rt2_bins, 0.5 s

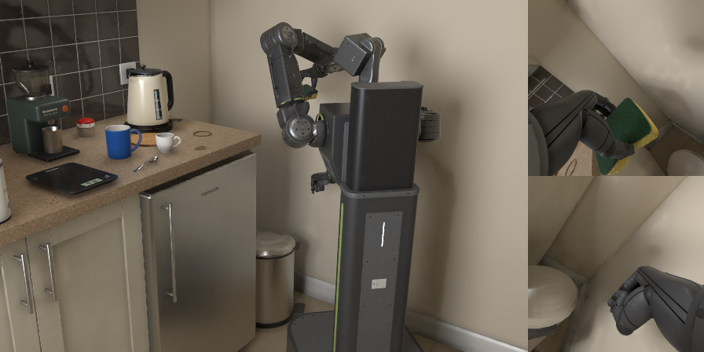R 563 23 605, 29 17 -94, 82 46 34, 0, tips 18 37 68, 14 40 105, 5 36 63, -8 34 56, -19 32 50. L 514 91 1043, 25 18 -95, -78 -54 -31, 47, tips 13 -7 105, 17 -68 106, 3 -67 105, -11 -64 102, -23 -64 91. Camera -1706 630 1512, 93 -16 -34, -17 -99 1

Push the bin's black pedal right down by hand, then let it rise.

0 128 128 92 128 128 128 255 128 128 128 128 128 128 128 128 128 128 128 128 128 128 128 128 128 92 128 128 128 153 128 128 128 128 128 128 128 128 128 128 128 128 128 128 128
